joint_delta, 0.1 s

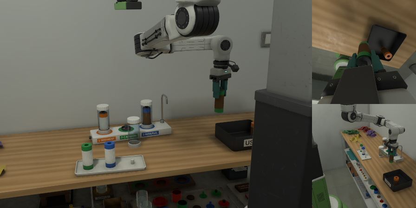R joints -6 73 96 110 -72 -90 -118, 574 -308 244, 0 0 -100, 24 -97 -1, 41. Torso joints 589. Base. Camera -515 594 613, 85 -45 -28, -47 -88 -2

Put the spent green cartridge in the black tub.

R568473517466531523504490 B500500500
